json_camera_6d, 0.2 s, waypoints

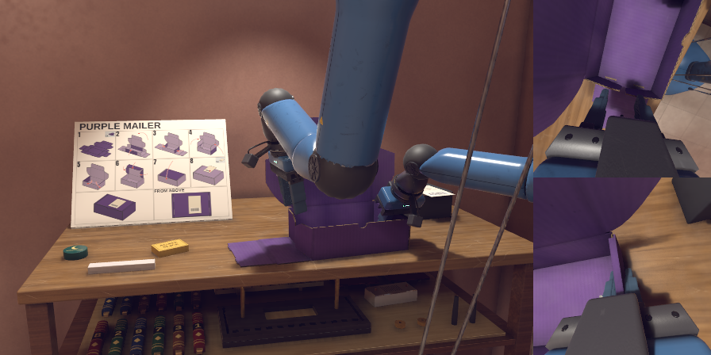R 291 117 1135, -16 67 72, 96 -5 26, 13. L 63 58 1035, 19 92 33, 35 25 -90, 48. Base. Camera 380, 0 -98 -21
{"right": {"position": [0.291, 0.117, 1.135], "rotation": [-0.215, -0.737, 0.641, 0.964, -0.054, 0.262], "gripper": 0.013}, "left": {"position": [0.063, 0.058, 1.035], "rotation": [0.917, -0.287, 0.278, 0.352, 0.254, -0.901], "gripper": 0.048}, "base": [0.000, 0.000, 0.000]}

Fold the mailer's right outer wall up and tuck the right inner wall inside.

{"right": {"position": [0.292, 0.126, 1.143], "rotation": [-0.193, -0.780, 0.595, 0.968, -0.050, 0.248], "gripper": 0.009}, "left": {"position": [0.054, 0.055, 1.028], "rotation": [0.855, -0.314, 0.413, 0.494, 0.248, -0.833], "gripper": 0.040}, "base": [0.000, 0.000, 0.000]}
